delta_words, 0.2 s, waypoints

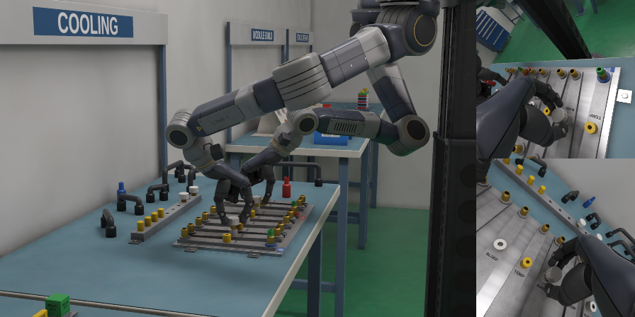R 47 388 1588, 1 100 0, -97 1 23, 28, tips 13 24 124, 24 67 125, 5 67 125, -10 43 56, -22 41 51. L -11 384 1389, -1 100 -1, -87 -1 -49, 28, tips 16 -26 124, 24 -67 125, 7 -69 126, -10 -43 56, -22 -41 52. Base. Camera 440, 0 18 98, 100 0 0

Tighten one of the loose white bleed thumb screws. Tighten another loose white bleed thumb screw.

R right 1 up 1 ccw 27 open 4t502499500i500503500m501503500r500499504l500499504 L right 1 tipaway 1 ccw 25 open 3t500501500i500498500m500500500r500501503l500501503 B500500500
